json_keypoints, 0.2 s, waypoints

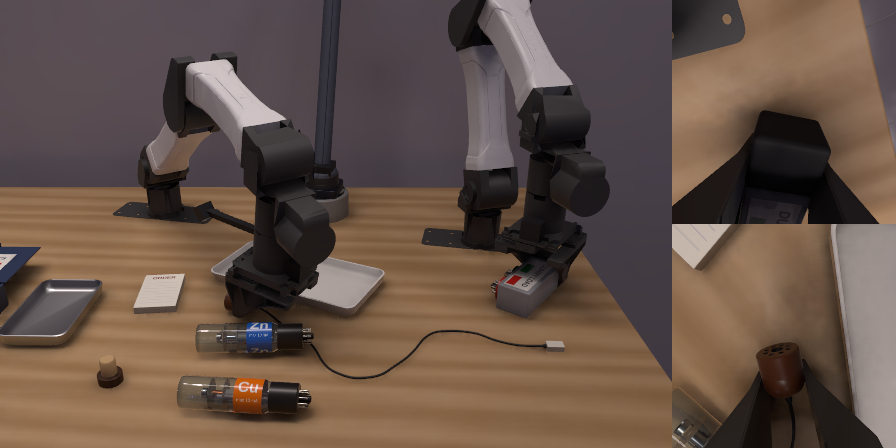R 367 -21 814, -6 -14 -99, -97 26 2, 31. L 178 404 818, 1 1 -100, 42 91 1, 49. Camera 1096 294 1299, -88 -22 -42, -23 97 -1
{"right": {"points": [374.2, -3.9, 932.5, 391.3, -27.3, 813.4, 342.5, -14.3, 814.5]}, "left": {"points": [176.0, 403.1, 938.0, 192.2, 435.3, 818.5, 163.1, 373.1, 817.5]}}

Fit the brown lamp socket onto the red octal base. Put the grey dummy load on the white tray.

{"right": {"points": [372.7, -4.6, 940.0, 386.2, -24.6, 820.7, 347.1, -13.9, 821.4]}, "left": {"points": [178.8, 404.0, 948.7, 194.4, 432.7, 829.5, 169.9, 379.4, 828.0]}}
